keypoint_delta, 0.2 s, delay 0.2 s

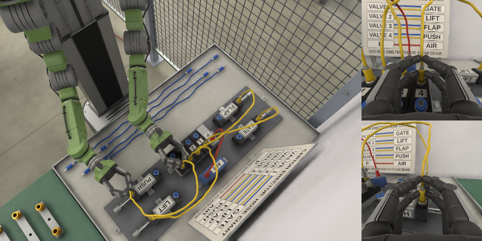R -174 1058 187, 79 -2 -61, -61 -1 -79, 0, tips 18 -6 147, 18 8 147, -18 12 147, -18 -11 146. L 17 1056 295, 68 -3 -74, -74 -1 -68, 0, tips 18 8 147, 18 -8 147, -18 -11 145, -18 12 145. Base. Camera 1159, 1 91 40, 100 -1 0

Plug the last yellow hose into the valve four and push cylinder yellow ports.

R500516501501505500501505500t500530480i500458468m500459471r500539474 L500518502500507500500506500t500470481i500541470m500538475r500463475 B500500500
